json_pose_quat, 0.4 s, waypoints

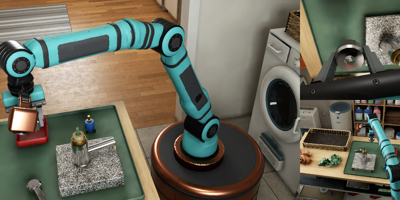R 863 85 1040, 0 0 -100, -99 16 0, 54. Camera 1025 987 1712, -46 -69 -57, -83 55 1
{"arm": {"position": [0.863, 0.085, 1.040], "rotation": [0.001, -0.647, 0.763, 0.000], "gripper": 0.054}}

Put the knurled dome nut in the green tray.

{"arm": {"position": [0.879, 0.072, 0.932], "rotation": [0.000, -0.495, 0.869, -0.001], "gripper": 0.044}}
